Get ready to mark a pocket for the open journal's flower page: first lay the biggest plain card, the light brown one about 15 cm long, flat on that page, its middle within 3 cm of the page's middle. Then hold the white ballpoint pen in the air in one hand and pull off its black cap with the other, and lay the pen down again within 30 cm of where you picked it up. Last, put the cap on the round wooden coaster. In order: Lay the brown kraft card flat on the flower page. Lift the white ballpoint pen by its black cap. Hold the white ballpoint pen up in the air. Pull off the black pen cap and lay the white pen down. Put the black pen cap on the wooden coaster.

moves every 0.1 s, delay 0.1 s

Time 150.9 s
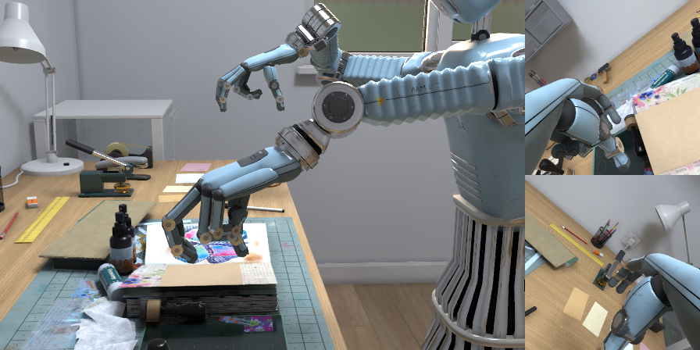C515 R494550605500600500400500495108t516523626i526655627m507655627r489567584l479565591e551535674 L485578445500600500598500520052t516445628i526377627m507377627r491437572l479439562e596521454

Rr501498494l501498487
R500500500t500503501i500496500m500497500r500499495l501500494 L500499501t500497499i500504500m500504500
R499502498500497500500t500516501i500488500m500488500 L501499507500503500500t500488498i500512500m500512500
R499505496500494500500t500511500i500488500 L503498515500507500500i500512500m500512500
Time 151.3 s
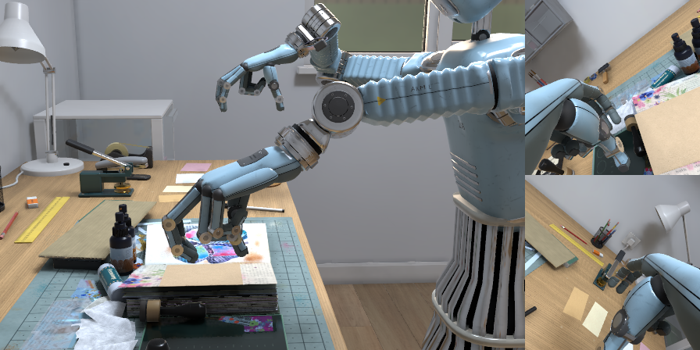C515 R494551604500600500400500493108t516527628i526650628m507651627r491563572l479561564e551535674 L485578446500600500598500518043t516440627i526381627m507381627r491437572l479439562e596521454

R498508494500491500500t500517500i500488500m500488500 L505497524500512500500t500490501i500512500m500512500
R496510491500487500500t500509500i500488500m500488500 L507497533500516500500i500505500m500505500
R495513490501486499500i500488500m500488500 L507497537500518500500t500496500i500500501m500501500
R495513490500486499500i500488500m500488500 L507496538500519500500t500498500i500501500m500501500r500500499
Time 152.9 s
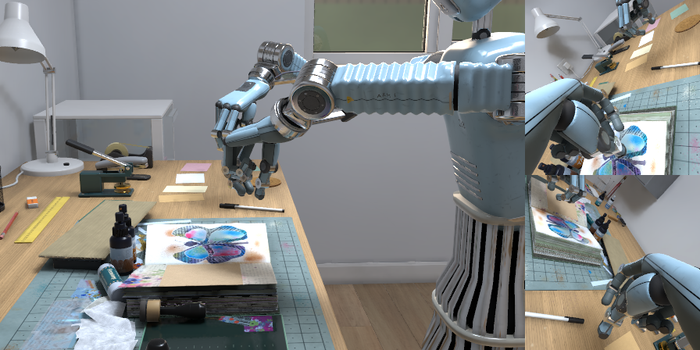C515 R486572588502600505438505422028t516565627i526609627m506609627r491563571l479561562e551549672 L496573507500600499565500424019t516429627i526393627m507393627r490437572l479439562e590525455

R495512490500485500500t500503499i500501500m500501500r500500501l501500500 L507497537500518499500
R496512490500485500500r500500501 L507497538500518499500
R496513490501486500500 L508497538500519500500e475507512
R496513490501486500500 L507497538501519500500
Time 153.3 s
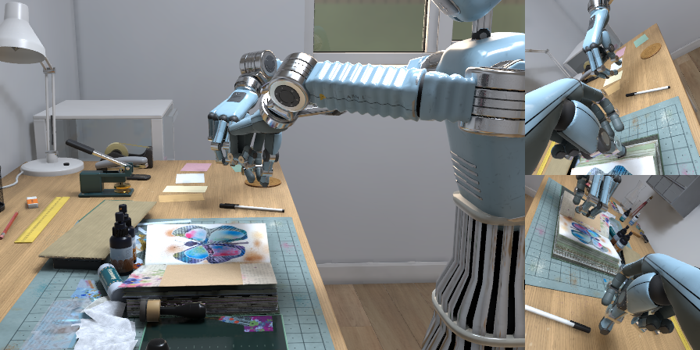C515 R484577583502600505457506410024t516569626i526609627m506609627r491563571l480561562e547552666 L500572524500600499540499408019t516429627i526393627m507393627r490437572l479439562e581530458

R496516490500486500500 L507497538501518500500
R496521491500488499500t500497499 L507497538500518500500
R497523494501492500500t500495499 L507496537500518500500
R499524497501496500500t500501498 L507496537500519500500
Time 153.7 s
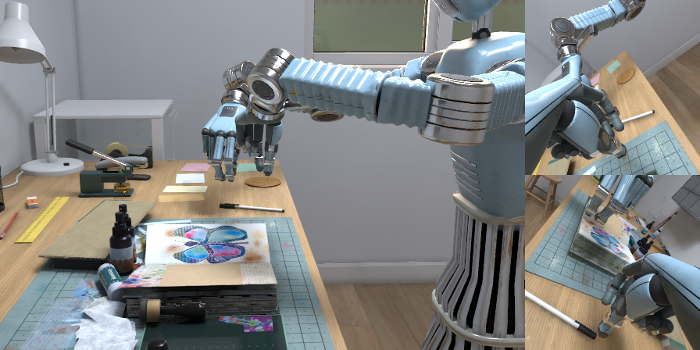C515 R482585579502600506475507403027t516567627i526610627m506610627r491563571l480561562e544555658 L503571540500600500513500401019t516429627i526393627m507393627r490437572l479439562e569533465

R500522500500499500500 L508497538500519500500e472503525
R500516501 L508497538500518500500e473501527
R501508500 L506497531500515500500e478502525
L505498523501511500500e483500520
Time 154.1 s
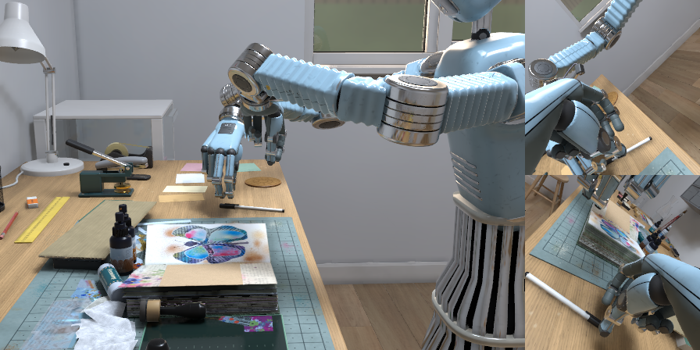C515 R482594579502600507477507403026t516567626i526610627m506610627r491563571l480561562e544559656 L506569557500600499485499401019t516429627i526393627m507393627r490437572l479439562e556535477

R501500500 L503500512501506500500e491501511
L501499504
hold
hold
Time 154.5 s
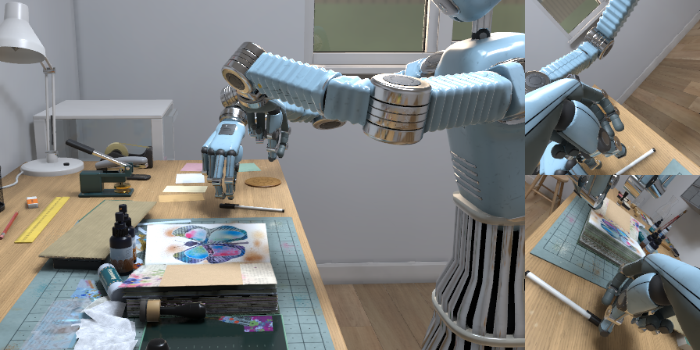C515 R482594579502600507477507403026t516568626i526610627m506610627r491563571l480561562e544560657 L507569562500600500477500403019t516429627i526393627m507393627r490437572l479439562e552535482

hold
hold
R500502500t500503502i500495500m500495500
R499506499t500504500
R499510499t500505499i500495500 L500500500
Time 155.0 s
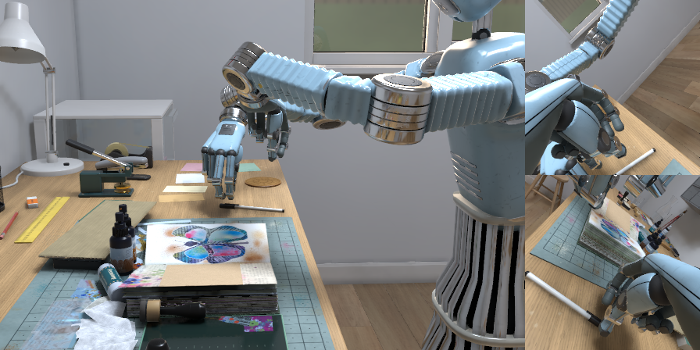C515 R482594579502600507477507403024t516568627i526609627m506609627r491563571l480561562e544560656 L507569561500600500477500403019t516429627i526393627m507393627r490437572l479439562e552535482

R499511499t500504499i500495500m500495500
R499512500i500495500
R499513500t500501500i500495500m500496500
R499510500i500495500m500496500
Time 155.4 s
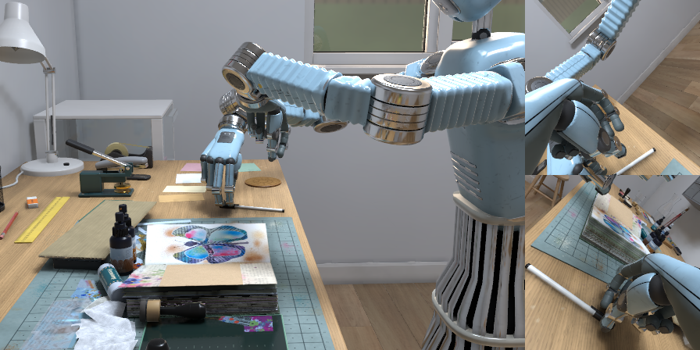C515 R481599578502600507477507403012t516574626i526602627m506602627r491563571l480561562e545562655 L507569561500600500477500403019t516429627i526393627m507393627r490437572l479439562e552536482

R499506499t500499499i500495500m500496500
R500505500t500501500i500500501m500496501
Rt500501500i500500501m500501500
R500505502t500504499i499500501m500501500r500500499 L500500500
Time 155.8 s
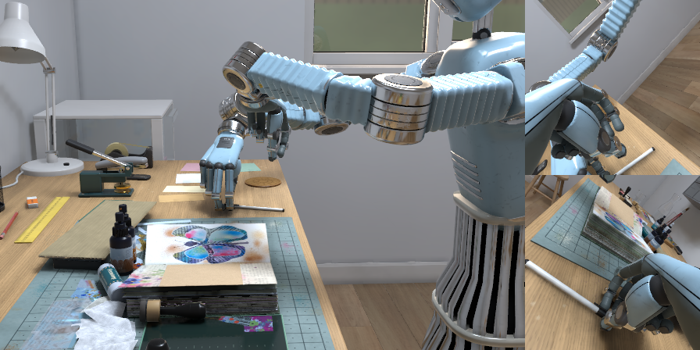C515 R481601577501600506477506403008t516574627i526597627m506598627r491563571l480561562e545563655 L507569561500600500477500403019t516429627i526393627m507393627r490437572l479439562e552536482

Rt501506498i499498500m500499499r500500496l501500497
hold
Rr500500496l501500496
Rt500503499r499500496l501500497
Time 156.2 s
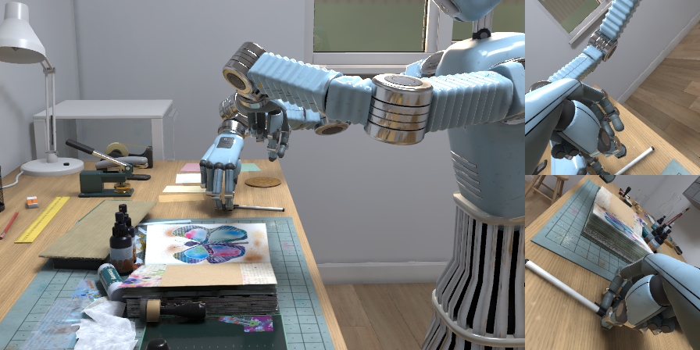C515 R481601577502600506477506403006t516576626i525597626m506599627r491563569l480561560e545563655 L507569561500600500477500403019t516429627i526393627m507393627r490437572l479439562e552536482

Rr499500496l501500497
Rr499500496l500500497
hold
R500505502r500500496l500500497
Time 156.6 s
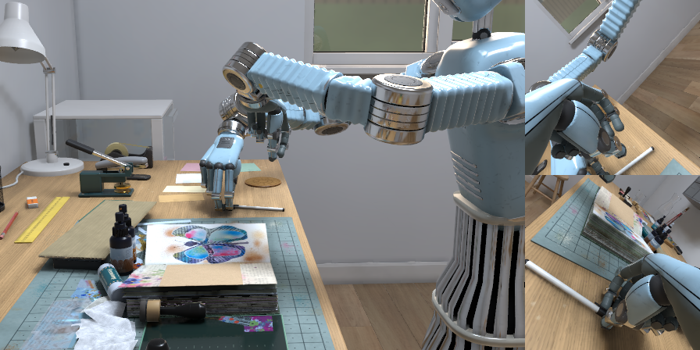C515 R481601577502600506477506403006t516576626i525597626m506599627r491562565l479561556e545563655 L507569561500600500477500403019t516429627i526393627m507393627r490437572l479439562e552536482

hold
R501504502r500500497l500501497 L501501500
R504503501r499501498l500501497 L506506501
R509501500 L511512502
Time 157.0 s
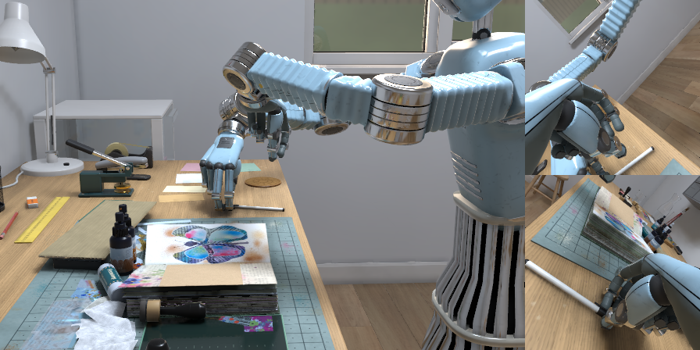C515 R481601577501600506477506403006t516576626i525598626m506599627r491562561l479562553e545563655 L507569561500600500477500403019t516429627i526393627m507393627r490437572l479439562e552536482

R516501498r499502498e505500510 L519519504
R520501496 L525524504
R522501495 L527527504
R522501495r500502499 L527527504
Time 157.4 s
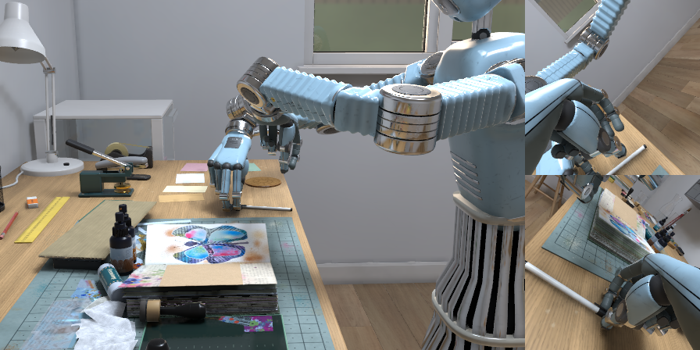C515 R486601577501600507477507403006t516576626i525597627m506599627r490563559l478563551e547564658 L514577563500600500477500403019t516429627i526393627m507393627r490437572l479439562e556539477

R522501496 L526527505
R522501495 L523526506
R522501496 L514523506e504507498
R521501496 L505519507
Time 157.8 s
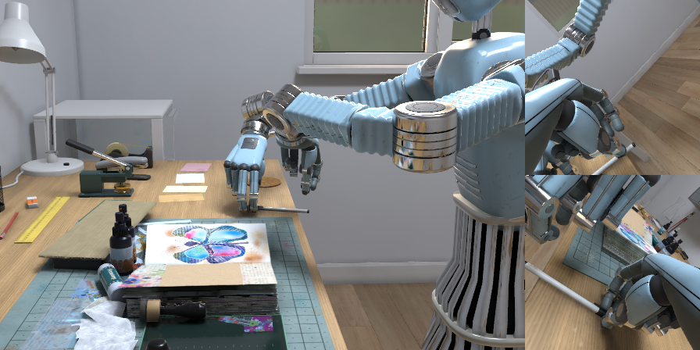C515 R496601574501600507477507403006t516576626i525597627m506599627r490565558l478562551e550565662 L526589565500600500477500403019t516429627i526393627m507393627r490437572l479439562e561545473

R517501496 L501513506
R512501497 L500510504
R507501499 L500505502
R503501500
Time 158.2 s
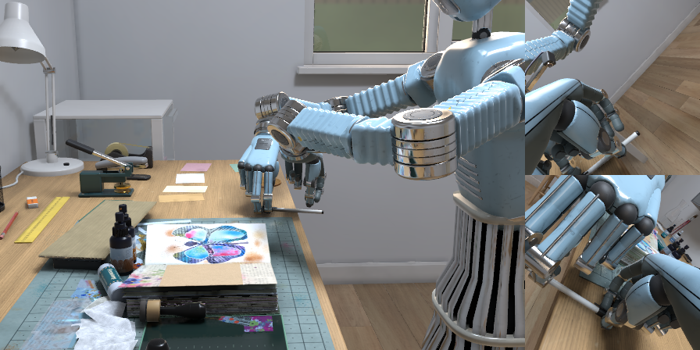C515 R503601573501600507477507403006t516576626i525597627m506599627r490565558l478562551e552566665 L527596567500600500477500403019t516429627i526393627m507393627r490437572l479439562e561548474

hold
hold
L500502503500498500500
L500505505500496500500
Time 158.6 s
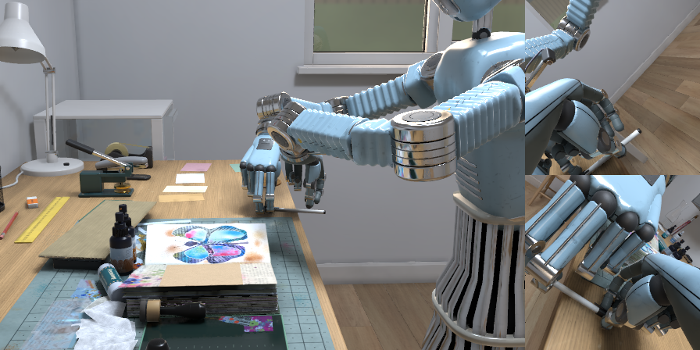C515 R503601573501600507477507403006t516576626i525597627m506599627r490565558l478562551e553566665 L527596568500600500478500403019t516429627i526393627m507393627r490437572l479439562e561548474

L501509505500496500500
L501512504500496500500
L501511503
L500508501
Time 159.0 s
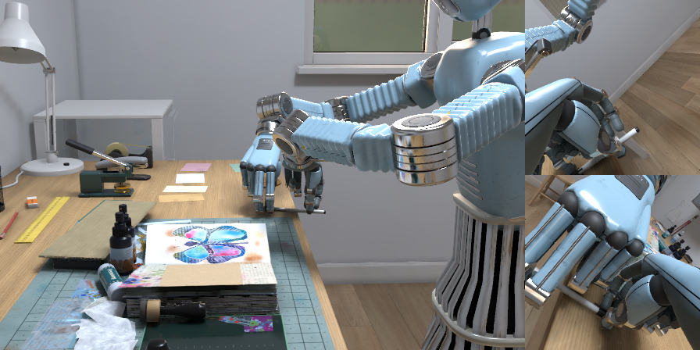C515 R503601573502600507477507403006t516576626i525597627m506599627r490565558l478562551e553566665 L527601570500600500483500401019t516429627i526393627m507393627r490437572l479439562e561550474

hold
hold
hold
Lt500492499i500505500m500505500
hold
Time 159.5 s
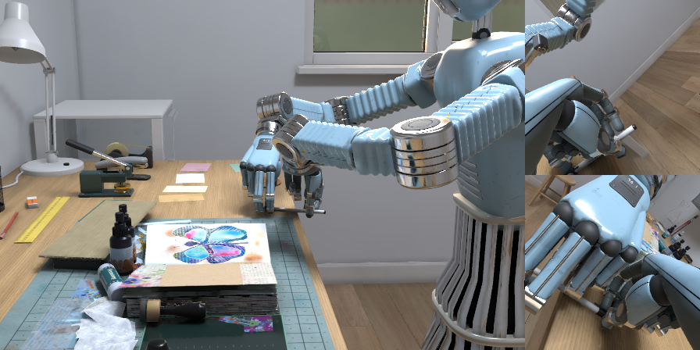C515 R503601573502600507477507403006t516576626i525597627m506599627r490565558l478562551e553566665 L527602570500600500483500401019t516429627i526393627m507393627r490437572l479439562e561551474

Li500505500m500505500
Lt500496500i500505500m500505500
Li500505500m500505500
Lt500505501i500505500m500505500
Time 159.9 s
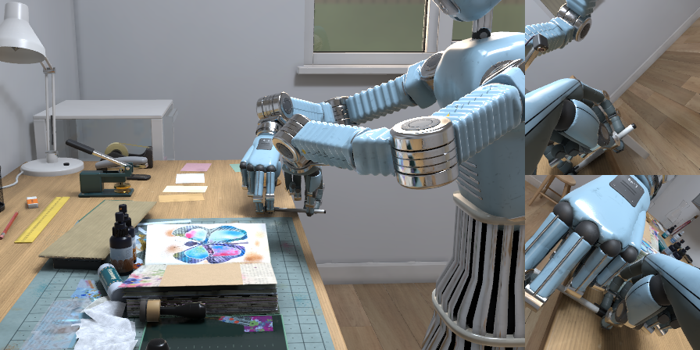C515 R503601573502600507477507403006t516576626i525597627m507599627r490565558l478562551e553566665 L527602570500600500483500401006t516422626i526399627m507399627r490437572l479439562e561551474

Lt500506501i499500500m500499500
Lt500503500i499500499m500500499r500500497l501500498
Li499500499m500500499r500500496l501500496
Lt500494497i500506499m500505499
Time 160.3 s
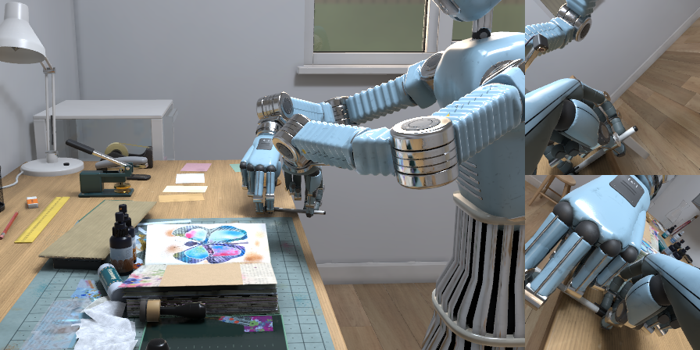C515 R503601573502600507477507403006t516576626i525597627m506599627r490565558l478562551e553566665 L527602570500600500483500401009t516427627i525401627m507401627r490437571l479439561e561551474

Lt500496500i500504501m500504501r500500502l501500502
Lt500495500i500501501m500500501
Lt500497499i500498500m500499500r500500502
Lt501494498i500500499m500501499r500500497l501500497
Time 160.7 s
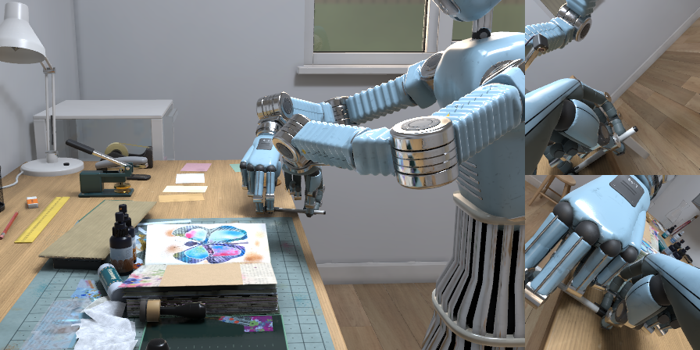C515 R503601573502600507477507403006t516576626i525597627m506599627r490565558l478562551e553566665 L527602570500600500483500401005t516424627i525404628m507403628r491437571l479439562e561551474

R500500500
Lt500496499i499502499r500500496
Lr500500496l501500497
Lt500497499l501500497
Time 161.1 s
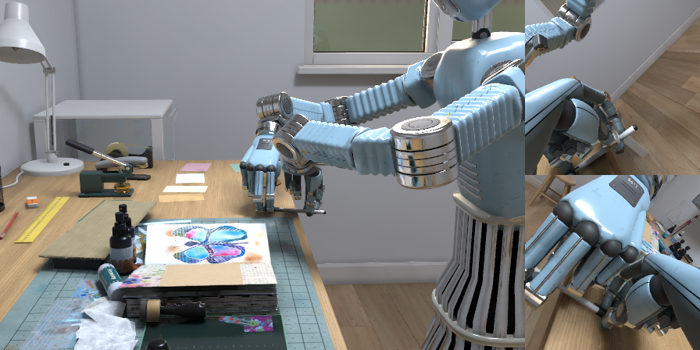C515 R503601573502600507477507403006t516576626i525597627m506599627r490565558l478562551e552566665 L527602570500600500483500401004t516422627i526402627m507402627r491438568l480439559e561551474

Lr499500496l500500497
Rt501502500i500499500m500499500 Lt501496498i500503499m499503499r499500496l500500497
R500499500t500501500 L500499500t501494497i500504499m499504498l500500497
R500497500t500499500i500502500m500502500 L500497500t501494498r500500496l500500497
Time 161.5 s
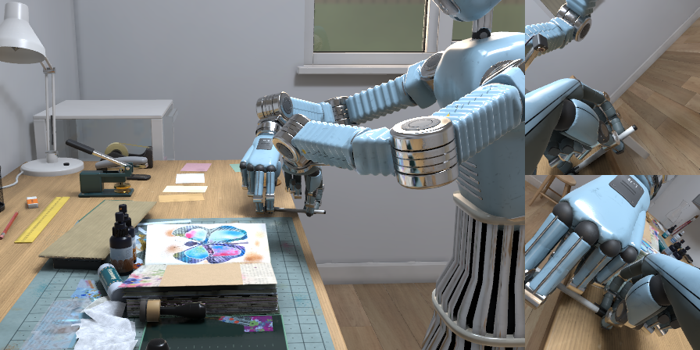C515 R503601573502600507477507403006t516575626i525597627m506599627r490565558l478562551e552566665 L527602570500600500483500401004t516423626i525403627m507402627r491438564l479439555e561551474

R501494500499499501500t500497499i500504500m500504500 L500493500l500499497
R499489501498498501500t500496501i500505500m500505500 L499488500r500499497
R494486503496496501500i500503500 L494484502
R487485504496496501500t500499500i500504500m500503500r500498503l501499503 L487484503r499498499l501500499
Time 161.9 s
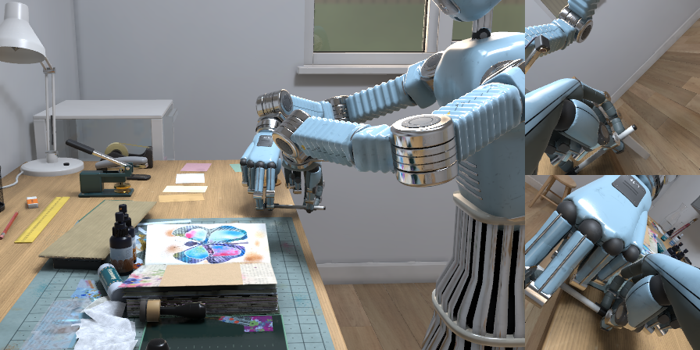C515 R503599573501600505478505402012t516573626i525601627m507602627r490565558l478562551e552565665 L527599570500600500483500401003t516422626i526403627m506403626r491438560l478438552e561549474

R479489505497497501500i500503500m500502500r500499505 L478487505
R473492506498498501500i500503500r500497507l501499508 L473491506r499498499
R470493507499499500500m500501500r500500508l501500505 L471492506
R473493506l501500504 L472493506
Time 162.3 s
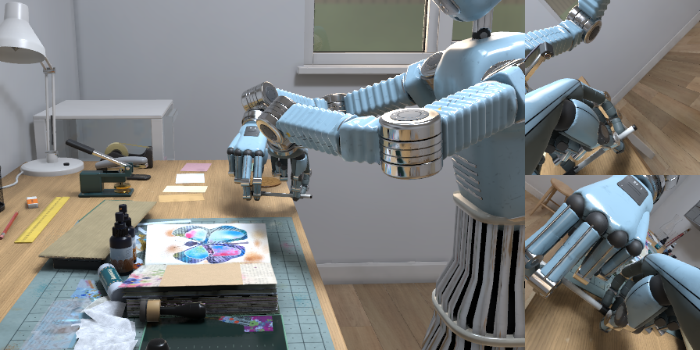C515 R494594575499600500483500401016t516572626i525605627m507605627r491563562l479561555e550563663 L518593572500600500483500401003t516422626i526403627m506403626r490437559l478437551e556548479

R479493504r500501505l501500502 L478494504
R485496503l501500502 L486496503e492495509
R493498502500500501500r500500503l501500502 L494498502
Rl501500502
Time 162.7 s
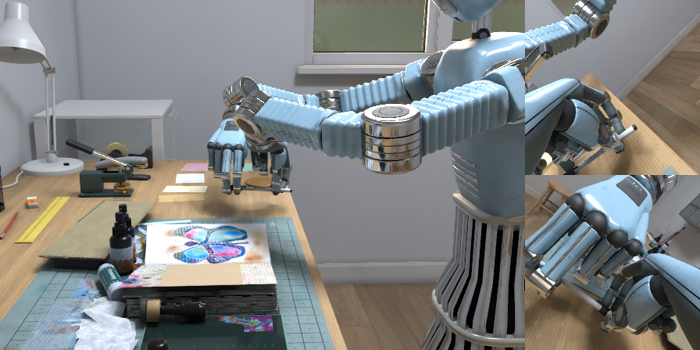C515 R485591577500600500484500401017t516572626i525605627m507606627r491563569l479561560e545561657 L508591574500600500483500401003t516422626i526403627m506403626r490436558l478438551e551547486

hold
Rl501500501
Rl501500501 L500500499
Rt500502500i500498500m500498500
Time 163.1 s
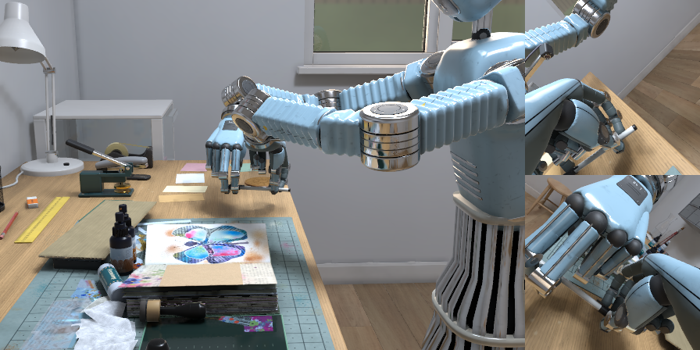C515 R484591577499600500484500401017t516572626i525605627m507606627r491563571l479561562e545561657 L508591574500600500483500401003t516422626i526403627m506403626r490436558l478438551e550547486

R500499500t500506500i500496500m500495500
R500498500i500496500
Rt500505500i500496500m500495500
Rt500498500i500496500m500495500
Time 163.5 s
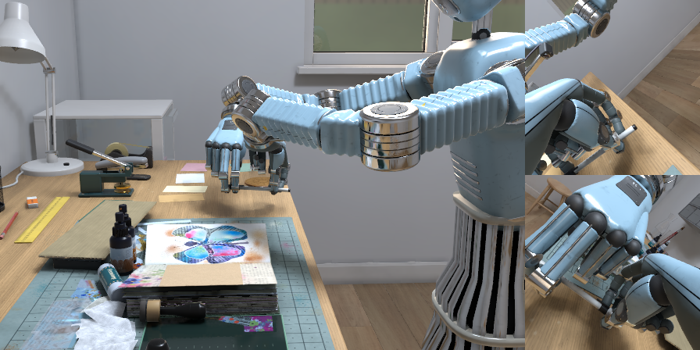C515 R484591577499600500484500401009t516577626i525602627m507602627r491563571l480561562e545561657 L508591574500600500483500401003t516422626i526403627m506403626r490436558l478438551e551547486

Rt500495501i500501500m501500500
Rt501497501i500501500m500500499r500500498l501500499
Rt501501500i500500499r500499496l501500496
Rt501505497i500495499m499495499
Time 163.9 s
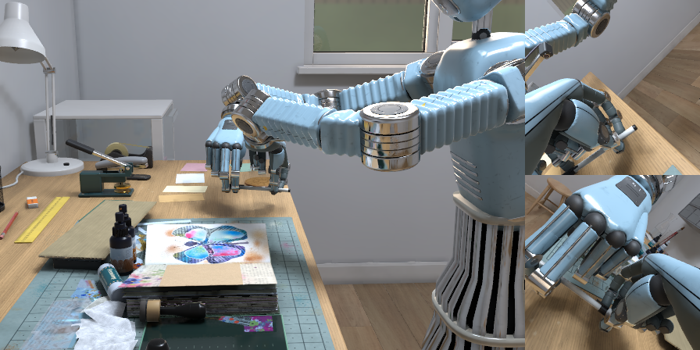C515 R484591577499600500484500401012t516573628i525602627m507600627r491563571l480561562e545561657 L508591574500600500483500401003t516422626i526403627m506403626r490436558l478438551e551547486

Rt500499499i500499501m500499501r499500499l501500500
Rt500495501i500499501m500501501r499501503l500500504
Rt500503499i500501500m500501500l500500503
Rt500507498i500498499m500499499r500501498l500500498
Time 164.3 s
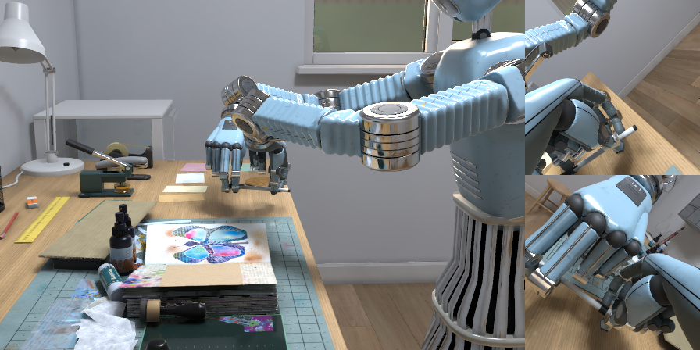C515 R484591577499600500484500401012t516572627i526600628m507600627r490562570l479561562e545561657 L508591574500600500483500401003t516422626i526403627m506403626r490436558l478438551e551547486

Rt500509498m500498499r500500496l501500496
Rt500505499
Rt500503500r500500497l501500498
R501499500t500501500i500499500m500499500r500500499l501500500
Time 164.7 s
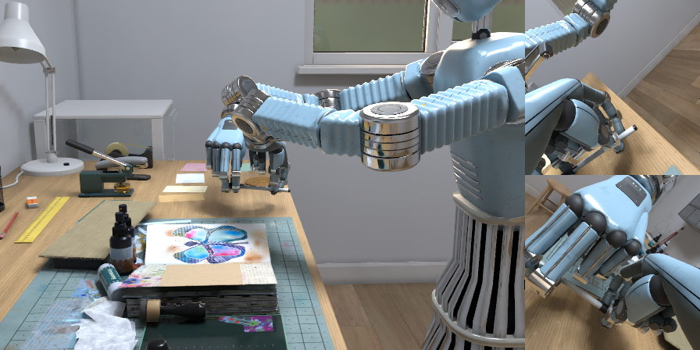C515 R484591577499600500484500401006t516577626i526600627m507600627r491562567l479561558e545561657 L508591574500600500483500401003t516422626i526403627m506403626r490436558l478438551e551547486

Rt500499499i500501500m500501500r500500502l500500501
R500499500t500497499i500503500m500503500
Rt500496501i500505500m500505500
Rt500495502r500501500
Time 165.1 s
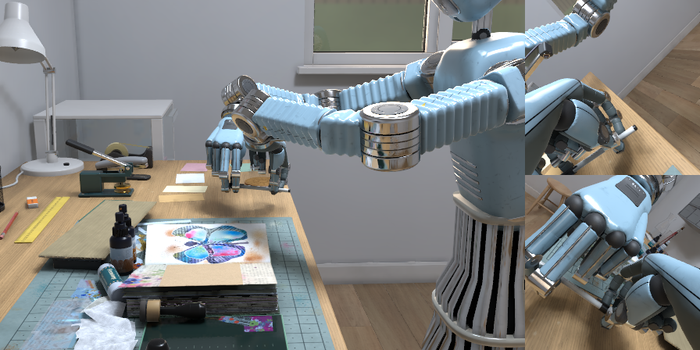C515 R484591577499600500484500401010t516575626i526602627m507602627r491562569l479561559e545561657 L508591574500600500483500401003t516422626i526403627m506403626r490436558l478438551e551547486

R501499500t500497502i500505500m500504500r500501501l500500501
Rt500499499m500503500r500501502l501500502
hold
Rt500501498i500497500m500498500r499500502l501500503
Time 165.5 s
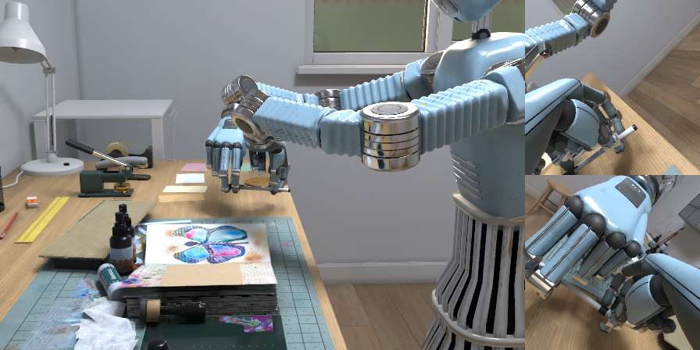C515 R484590577499600500484500401018t516572627i526607627m507606627r491563570l479561561e545560657 L508591574500600500483500401003t516422626i526403627m506403626r490436558l478438551e551547486

R500499499500500501500t500507499i500495500m500495500l501500502
R500499498i500495500
Ri500495500m500495500
Rt500503500i500495500m500495500
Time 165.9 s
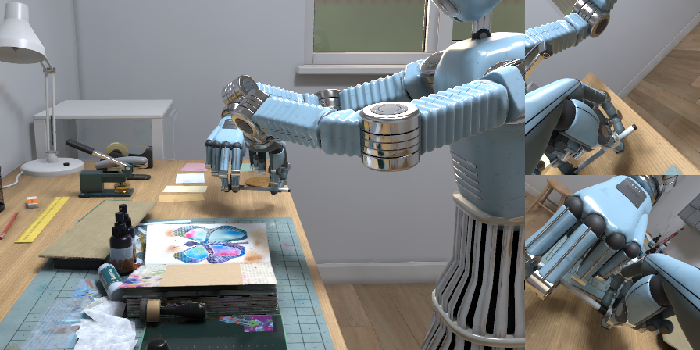C515 R484590577498600500484500401009t516577626i526602627m507602627r490563572l479561563e545560657 L508591574500600500483500401003t516422626i526403627m506403626r490436558l478438551e551547486

Rt500494502i499500500m500500501
Rt500496501i499500500m500500499r500500499l501500499
Rt501500499i499499499m500500499r500500496l501500496
Rt501502497i500497499m500498499 Lt500495498i498504499m500503500r500499499
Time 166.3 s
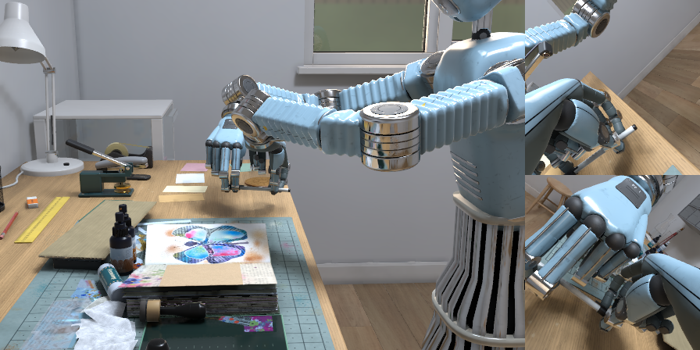C515 R484590577498600500484500401011t516574627i525601627m507601627r490563571l479561562e545560657 L508591574500600500483500401003t516422626i526403627m506403626r490436558l478438551e551547486

Rr500500496l501500496
Rt500503499i500496500m500496500r500500496l501500497
Rr500500496l501500497
Rr500500496l501500497
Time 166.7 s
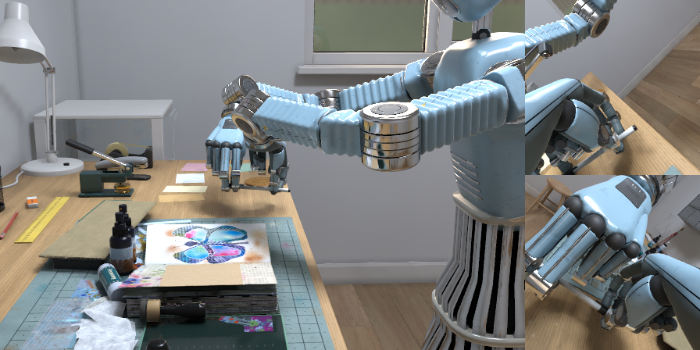C515 R484590577498600500484500401008t516575626i526598627m507599627r491562566l479561557e545561657 L508591574500600500483500401003t516423626i524403627m506403627r490435558l478438551e551547486

Rt500504499i499497500r500500496l500500497
Rm500497499r499500496l500500497
Rt500505498r499500496l500500497 Lm500503499
Rt501507497i499495498m499495498r499501498l500501497 Lt501492497i500505498m500504498
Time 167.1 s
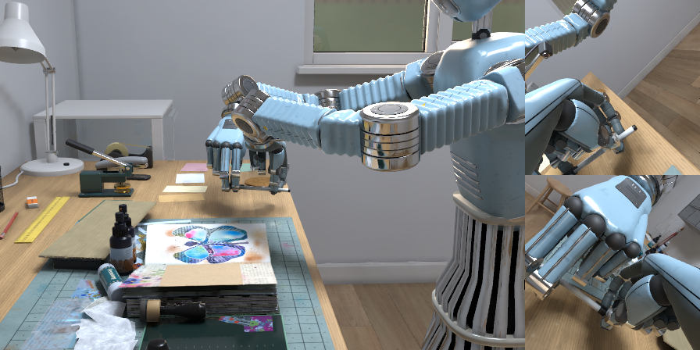C515 R484590577498600500484500401007t516575626i525598627m507598627r491562562l479561554e545561657 L508591574500600500483500401003t516423626i524403627m506403627r490435558l478438551e551547486

Rt501509496i499494498m499494498r500502498
Li499506498
Rt501509497r500502498
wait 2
Rt501511496i499493498m500494498 Lt501491497m500505498
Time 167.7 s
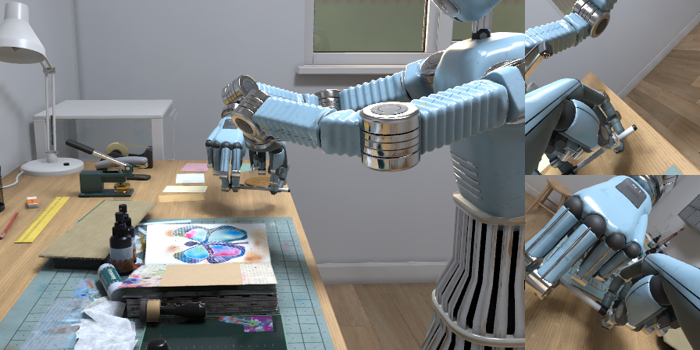C515 R484590577498600500484500401006t516576626i525597627m506597627r491564558l478562551e545561657 L508591574500600500483500401002t516422626i525403626m507403626r490435558l478438551e551547486

Rt502513494i499491497m500492497 Lt501488495i499508497m499507497
R499499500t502514494i498491497 Lt501487495
R497499500m499491497 Li499509497
R496499501 Lm500507498
R495500501
